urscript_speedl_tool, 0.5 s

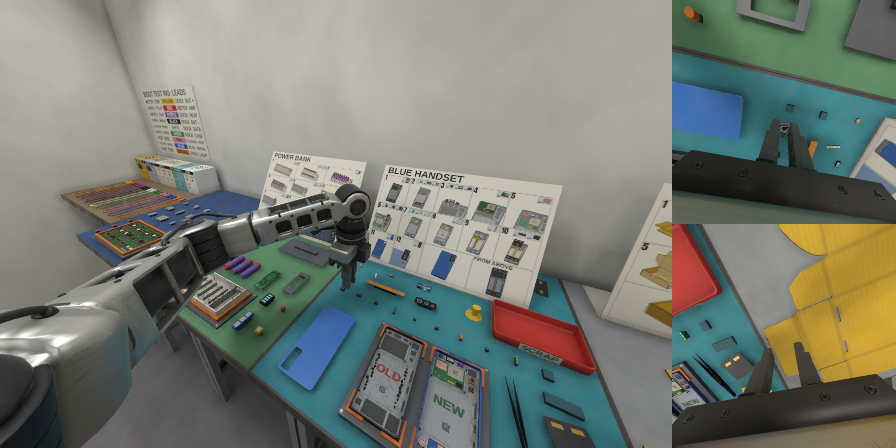R 446 337 102, 0 100 0, 76 0 -65, 29. L 32 376 428, 0 100 0, 52 0 86, 13. Base. Camera 421, 0 46 89, 100 0 0

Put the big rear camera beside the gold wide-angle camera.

speedl(in_tool([0.000, 0.000, 0.000, 0.00, 0.00, 0.00]), a=5) # right
rq_move(188) # right
speedl(in_tool([-0.257, -0.061, -0.014, 0.00, 0.00, 0.00]), a=5) # left
rq_move(255) # left
set_base([0.000, 0.000, 0.000])
